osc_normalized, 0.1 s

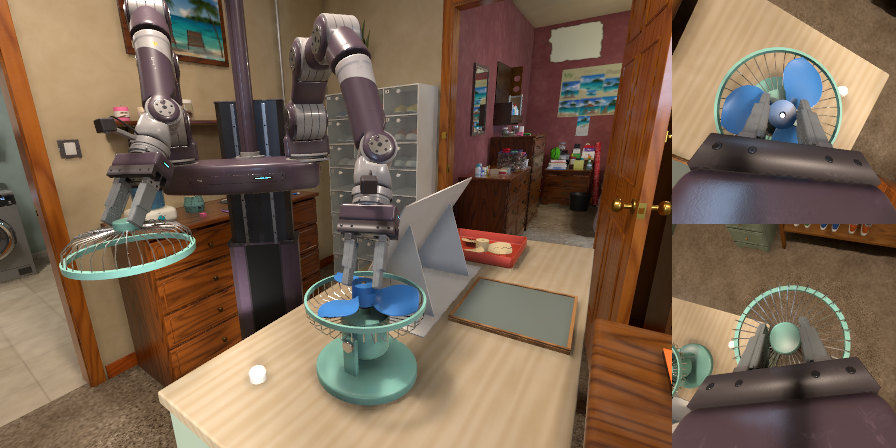R 467 -119 279, 62 -16 -77, -25 -97 0, 42. L 547 286 173, 47 -19 -86, -38 -93 0, 38. Base. Camera 1057 235 407, -96 2 -26, 4 100 -5

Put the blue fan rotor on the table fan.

[0.000, 0.000, 0.000, 0.000, 0.000, 0.000, 0.33, -0.003, -0.001, -0.016, 0.000, 0.000, 0.000, 0.98, 0.000, 0.000, 0.000]
